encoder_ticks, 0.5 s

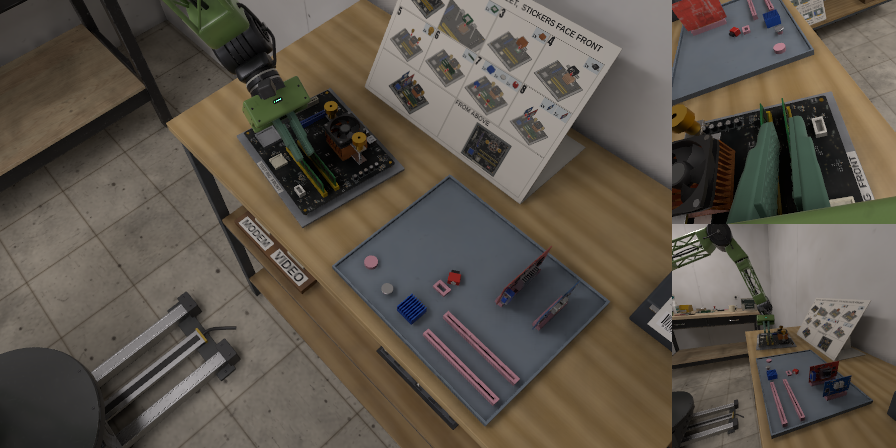R joints -18 63 95 -74 62 -26, 926 59 77, 21 -82 -52, -97 -26 1, 12. Torso joints 806. Base. Camera 840 -574 850, 10 53 -84, 95 -30 -8
1848,2762,3125,1204,2756,1752,12,806,0,0,2048

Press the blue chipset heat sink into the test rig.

1848,2754,3128,1208,2758,1746,12,806,0,0,2049
